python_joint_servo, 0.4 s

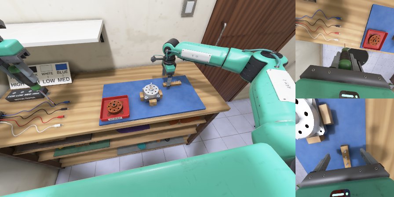R joints 89 39 -94 86 -90 86 -43, 665 -231 78, 0 0 -100, 100 0 0, 99. L joints 109 64 -83 111 -73 109 49, 492 348 302, 0 0 -100, -2 -100 0, 29. Torso joints 561. Base. Head -10 50. Camera 131 -13 548, 63 -11 -77, -17 -98 0
right.servo_j([1.556, 0.680, -1.633, 1.494, -1.578, 1.498, -0.759])
right.gripper.move(0.099)
left.servo_j([1.900, 1.123, -1.449, 1.938, -1.276, 1.903, 0.856])
left.gripper.move(0.029)
torso.move(0.561)
base.move(0.000, 0.000, 0.000)
head.move(-0.175, 0.871)

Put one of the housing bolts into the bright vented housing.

right.servo_j([1.538, 0.679, -1.640, 1.495, -1.596, 1.477, -0.762])
right.gripper.move(0.028)
left.gripper.move(0.000)
